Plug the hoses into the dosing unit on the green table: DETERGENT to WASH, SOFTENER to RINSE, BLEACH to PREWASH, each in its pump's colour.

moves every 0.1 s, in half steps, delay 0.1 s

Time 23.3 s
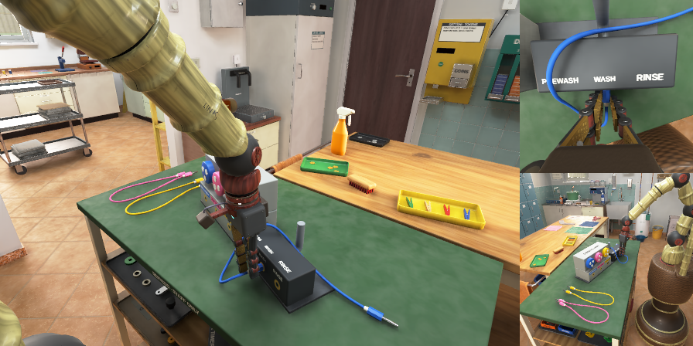C525 R496618379507600504551500414014e453481306

hold
R498498497500500500514
R495500496500502500500
R494502494502504499500
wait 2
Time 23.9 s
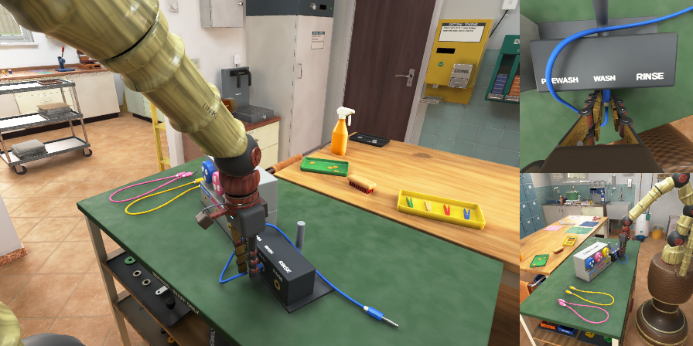C525 R496619379508600504550500413021e452481305

hold
R498492497
R489470490500502500500
R480440482500506500500
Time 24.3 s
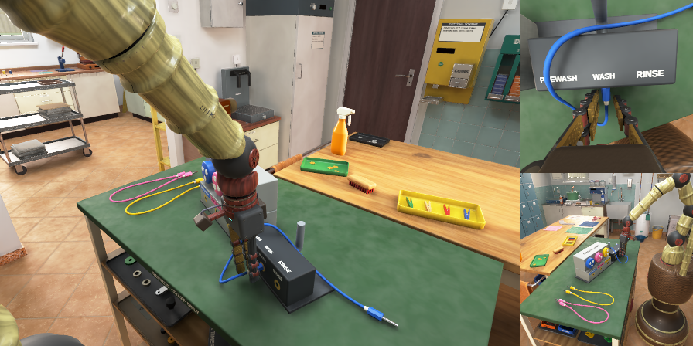C525 R495618379508600505550500413028e451481304

R475406473503516498500
R481384467508524498500
R501372467514530496500
R529378466519536493500
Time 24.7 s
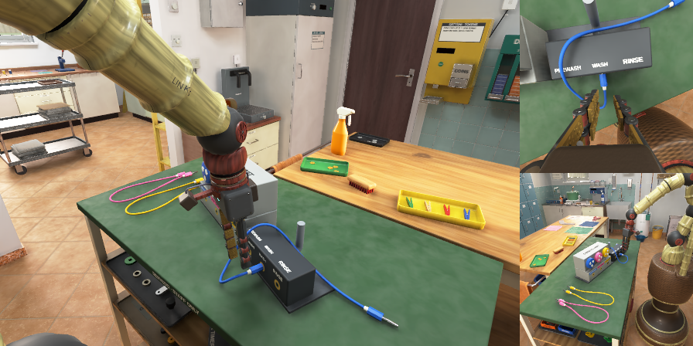C525 R491599374510599508539503408028e441478285

R563392469524540490500
R590412472523542488500
R611436476518544491500
R626458481511546496500
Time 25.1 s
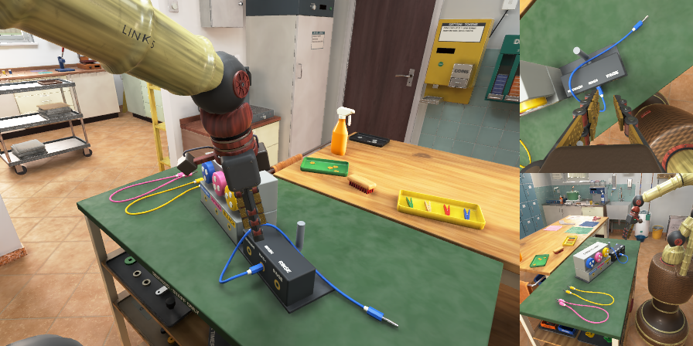C525 R504580369520596519514517402028e432479276

R633484481506548499500
R634502483501548502500
R631520482495548508500
R627532483489546513500
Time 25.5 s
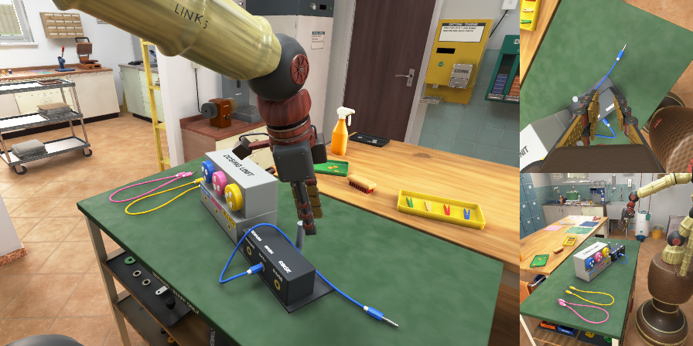C525 R530577366525596516482520404028e443477291

R620552482485544518500
R610570481482540517500
R588592480484538516500
R562604479488534512500
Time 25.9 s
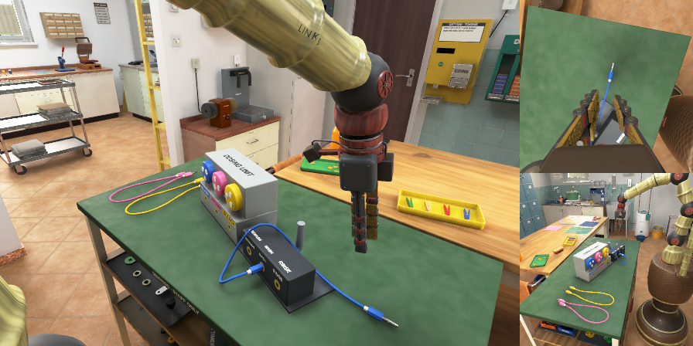C525 R553589364514599499453506412028e468480309

R529600483493526504500
R506584490496518500500
R490560494
R489540497
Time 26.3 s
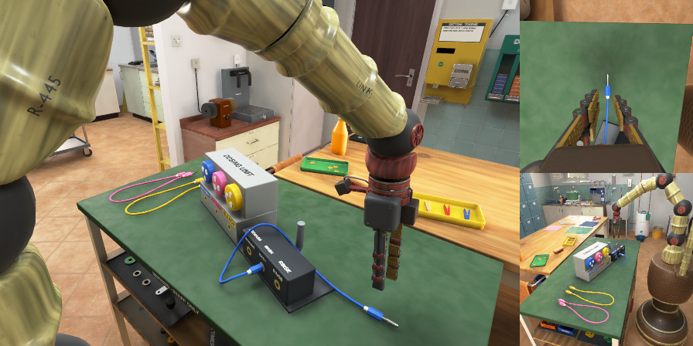C525 R559608361509599492439499421028e478485315

hold
R497504499
hold
hold
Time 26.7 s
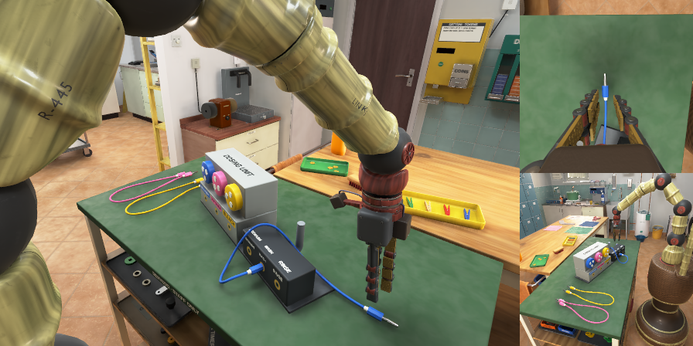C525 R558611361509599492439500421028e478486315

R498518501502502499500
R495540503502504499500
R493558504500506500500
R495558503500508500500
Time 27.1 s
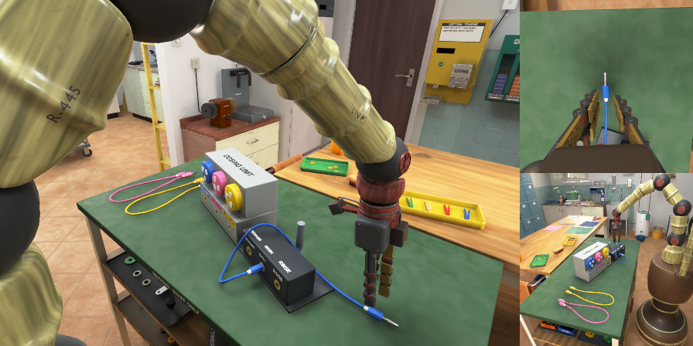C525 R557618362509599492437500423028e481488318

R497548502
R497534499
R496520498
R499510498
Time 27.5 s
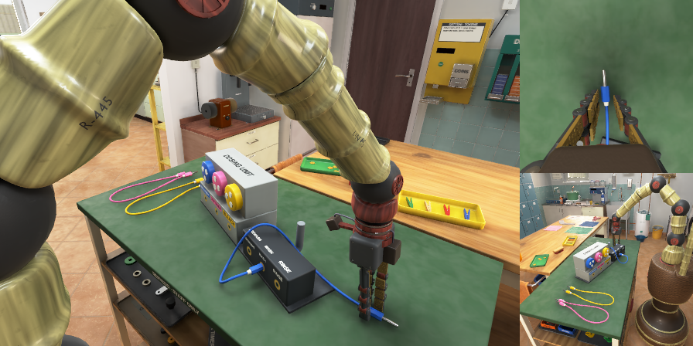C525 R557627362509599492435500424028e484491320

R498506497
hold
hold
R496504498498500501472
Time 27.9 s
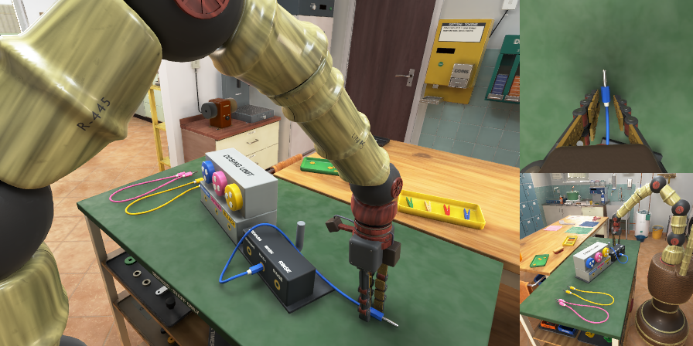C525 R557627362510599493435501424028e484491320

R496502498
hold
hold
hold
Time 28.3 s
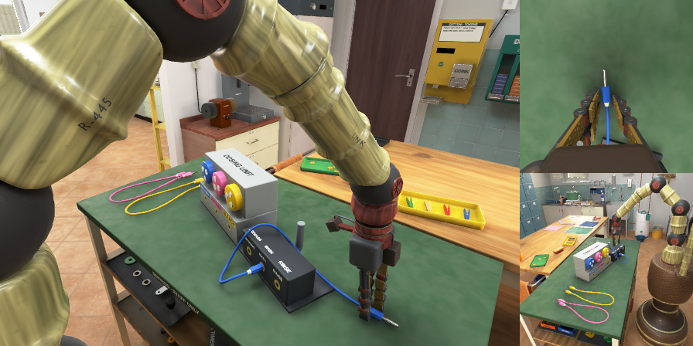C525 R557627363510599493435501424021e484491320

hold
hold
hold
hold
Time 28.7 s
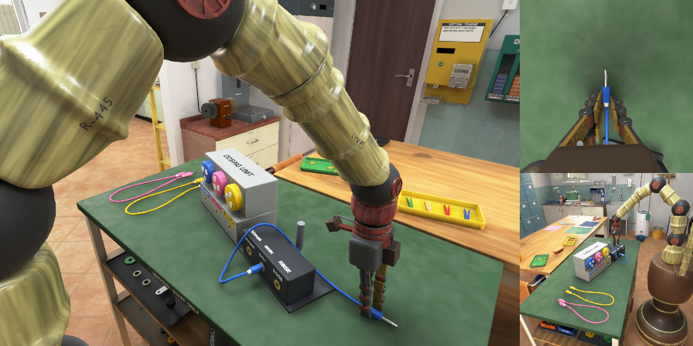C525 R557627363510599493435501424014e484491320

R495500496
hold
hold
R499472491
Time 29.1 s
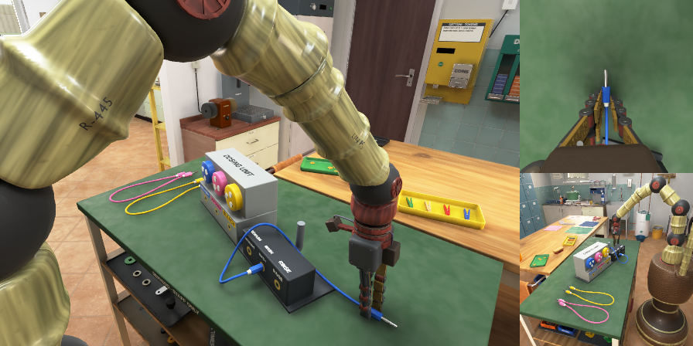C525 R557627362510599493435501424014e484491320

R501440486500496500500
R492398484502490496500
R474380483504486495500
R453372488507484489500
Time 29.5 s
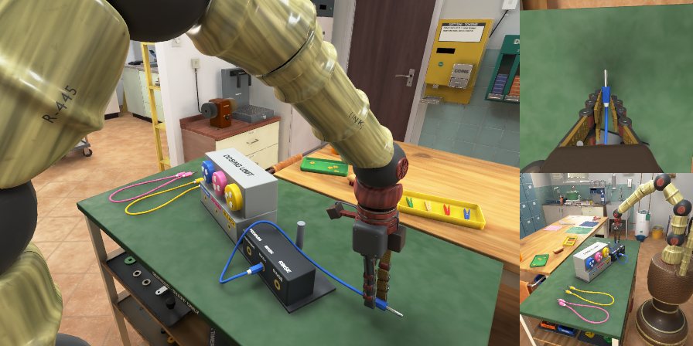C525 R555611360512599495439503421014e474484312

R438380493512482486500
R421388500518478480500
R411396507522476475500
R399408514526474470500
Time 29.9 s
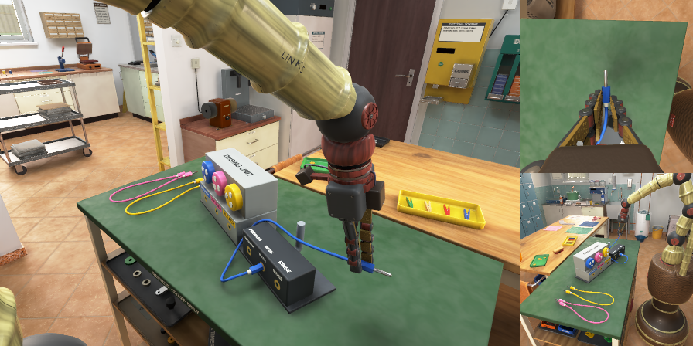C525 R541588359526596509453521414014e447478295

R393420520531474470500
R386432528535472470500
R383442535535470472500
R379452544533468481500
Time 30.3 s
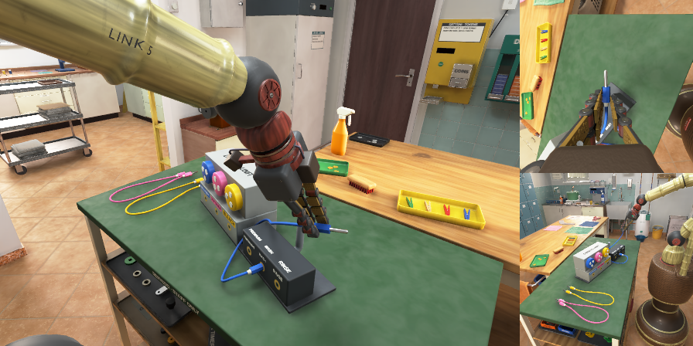C525 R519574364542583536477548415014e421483268

R380462553528466488500
R382476563519466496500
R381486571510464501500
R385498580506464506500
